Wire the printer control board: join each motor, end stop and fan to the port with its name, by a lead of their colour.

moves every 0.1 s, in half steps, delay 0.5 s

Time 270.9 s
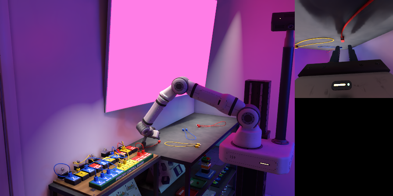C510 R516650703540553574412501547025e547547635

R509510511500498500500
R517520522
R520526525
R516524523500498500500
R511520517
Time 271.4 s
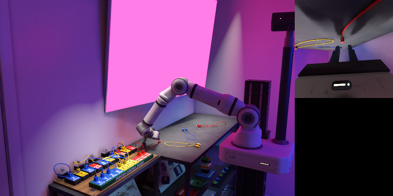C510 R516651703540553575412500547025e547548635

R507516512
R503510507
hold
hold
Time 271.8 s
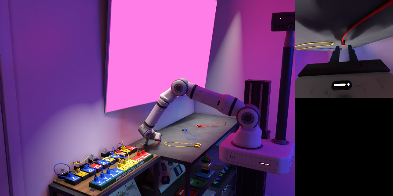C510 R519656707539553575411500546025e547550639

hold
hold
R500500500500500500475
hold
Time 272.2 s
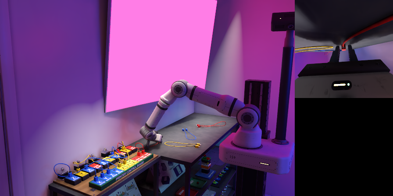C510 R520658709539553576411500546025e547552640

hold
hold
hold
hold
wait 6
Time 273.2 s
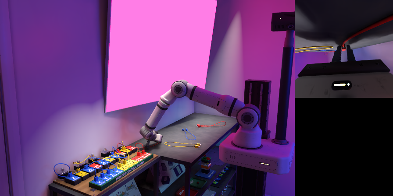C510 R520658709539553576411500546012e547552640

R496474488
R488444476
R483420465499506506500
R479408461497512512500
R474400462496518521500
R473400463496522524500
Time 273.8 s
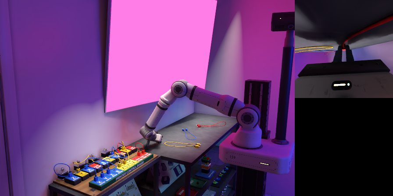C510 R520658709539553575411500546011e547552640

R468404459494522528500
R464408455494522531500
R460416450493522533500
R458426447493520533500
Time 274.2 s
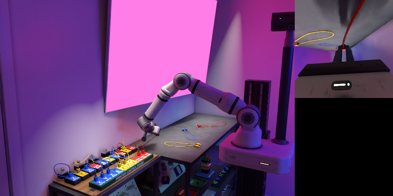C510 R516640702539556573414495550011e550540635

R453436441493518533500
R449444436492518532500
R444454430492518532500
R439462426493518533500
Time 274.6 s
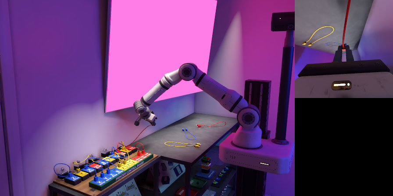C510 R508619692537567564426479564011e556526629

R434474420495518535500
R431482417493520533500
R429492414492520532500
R426498411492520532500
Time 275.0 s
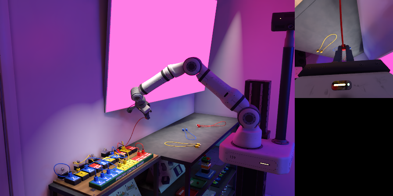C510 R498606679527578556443466575011e561518623

R425500409492520532500
R426502411491520533500
R427502412489520532500
R430500412488522530500
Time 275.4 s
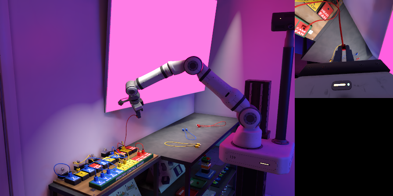C510 R483601662514586549464458583011e560517616

R430504415485522530500
R431508417485522530500
R434512420487522528500
R435518419487522528500
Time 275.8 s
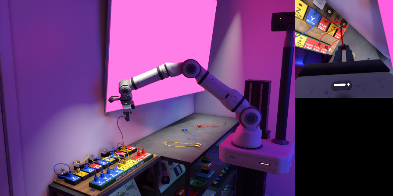C510 R467601643500590543488457590011e556520609

R436528423488522530500
R440536428488524530500
R444550432488522530500
R447564437488522530500
